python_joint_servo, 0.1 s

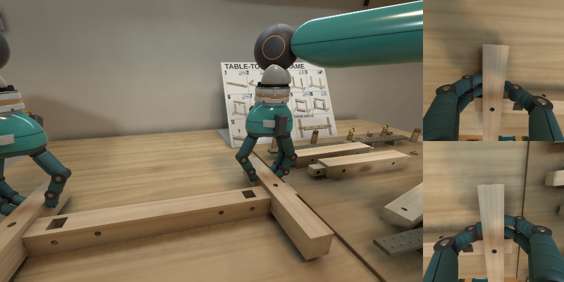R joints 74 52 -64 90 80 -87 142, 500 -200 47, -3 0 -100, 1 -100 0, 29, tips 0 -24 145, 12 22 145, -12 22 145. L joints 109 54 -118 90 111 -54 137, 500 211 49, -4 -1 -100, 1 -100 1, 29, tips 0 23 145, 12 -23 146, -12 -23 146. Torso joints 470. Base. Head -13 22. Camera 198 -20 258, 90 -20 -38, -22 -98 0
right.servo_j([1.294, 0.916, -1.121, 1.574, 1.391, -1.515, 2.471])
right.gripper.move(0.029)
right.move_thumb(0.000, -0.024, 0.145)
right.move_index(0.012, 0.022, 0.145)
right.move_middle(-0.012, 0.022, 0.145)
left.servo_j([1.895, 0.937, -2.064, 1.574, 1.941, -0.946, 2.390])
left.gripper.move(0.029)
left.move_thumb(0.000, 0.023, 0.145)
left.move_index(0.012, -0.023, 0.146)
left.move_middle(-0.012, -0.023, 0.146)
torso.move(0.470)
base.move(0.000, 0.000, 0.000)
head.move(-0.220, 0.390)

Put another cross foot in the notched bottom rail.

right.servo_j([1.272, 0.923, -1.117, 1.586, 1.378, -1.484, 2.465])
right.gripper.move(0.014)
right.move_thumb(0.000, 0.019, 0.120)
right.move_index(0.012, -0.014, 0.126)
right.move_middle(-0.012, -0.014, 0.125)
left.servo_j([1.878, 0.928, -2.063, 1.564, 1.935, -0.936, 2.390])
left.gripper.move(0.014)
left.move_thumb(0.000, -0.019, 0.120)
left.move_index(0.012, 0.016, 0.125)
left.move_middle(-0.012, 0.016, 0.124)
